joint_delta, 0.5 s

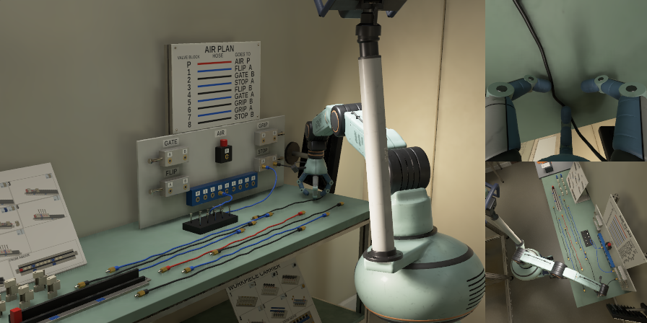R joints 38 65 40 5 69 16, 531 -426 9, 0 1 -100, 57 -82 -1, 50, tips 0 -33 134, 28 16 134, -28 16 133. Torso joints 275. Base. Camera -790 1548 659, 63 -74 -21, -76 -65 1

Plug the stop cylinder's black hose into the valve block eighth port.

R501491501500507500501t500501500i500500500m500500500 B500500500
